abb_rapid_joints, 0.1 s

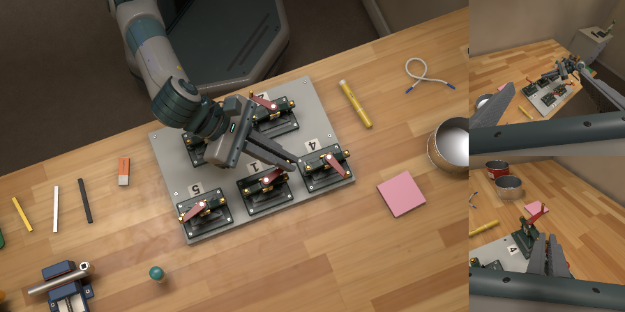R joints 1 11 37 110 -131 76 -43, 574 -461 940, 80 22 -56, 26 -97 0, 7. L joints 60 17 -30 103 -89 82 6, 600 -51 1321, 0 -89 -45, -89 -21 41, 128. Torso joints 861. Camera 673 -768 2064, -17 22 -96, 83 55 -2
T_ROB_R: MoveAbsJ [1.2,10.9,37.0,110.0,-131.2,76.4,-43.3], vmax, fine, tool0;
T_ROB_R: g_MoveTo 6.8;
T_ROB_L: MoveAbsJ [59.7,17.3,-29.8,103.2,-89.1,82.4,6.1], vmax, fine, tool0;
T_ROB_L: g_MoveTo 128.0;
Set_torso [860.8];

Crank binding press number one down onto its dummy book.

T_ROB_R: MoveAbsJ [5.6,14.8,37.1,101.5,-129.5,75.1,-46.0], vmax, fine, tool0;
T_ROB_R: g_MoveTo 0.4;
T_ROB_L: MoveAbsJ [59.7,17.3,-29.8,103.3,-89.1,82.4,6.2], vmax, fine, tool0;
